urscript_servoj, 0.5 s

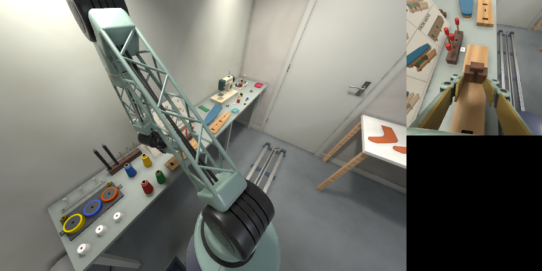R joints 9 51 136 71 -38 -168, 544 -276 76, 1 -59 -81, -100 -1 -1, 50. Torso joints 218. Base. Camera 29 146 851, 44 -56 -70, -79 -61 0
servoj([0.1494, 0.8874, 2.3797, 1.2461, -0.6602, -2.9289])
rq_move(182)
set_torso([0.218])
set_base([0.000, 0.000, 0.0000])

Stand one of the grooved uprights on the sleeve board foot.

servoj([0.1556, 0.9125, 2.3697, 1.2240, -0.6547, -2.9088])
rq_move(197)
